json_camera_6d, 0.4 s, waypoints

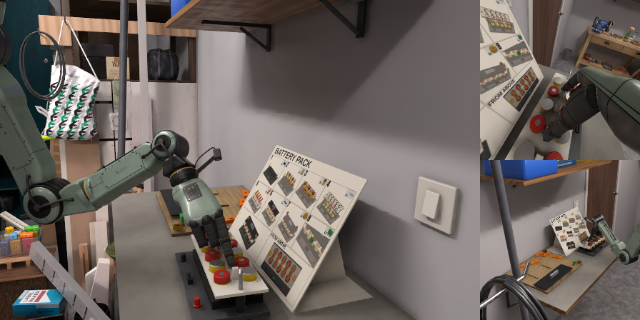R -38 194 855, 32 91 28, 27 19 -94, 73, tips 19 -6 150, 20 118 151, 8 55 75, -14 51 67. Base. Camera 453, 2 -98 -20
{"arm": {"position": [-0.038, 0.194, 0.855], "rotation": [0.907, -0.378, 0.185, 0.273, 0.194, -0.942], "gripper": 0.073, "thumb": [0.019, -0.006, 0.150], "index": [0.020, 0.118, 0.151], "middle": [0.008, 0.055, 0.075], "ring": [-0.014, 0.051, 0.067]}, "base": [0.000, 0.000, 0.000]}

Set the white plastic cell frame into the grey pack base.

{"arm": {"position": [-0.038, 0.180, 0.852], "rotation": [0.907, -0.378, 0.185, 0.273, 0.195, -0.942], "gripper": 0.074, "thumb": [0.020, -0.006, 0.149], "index": [0.020, 0.119, 0.151], "middle": [0.008, 0.054, 0.077], "ring": [-0.014, 0.050, 0.068]}, "base": [0.000, 0.000, 0.000]}
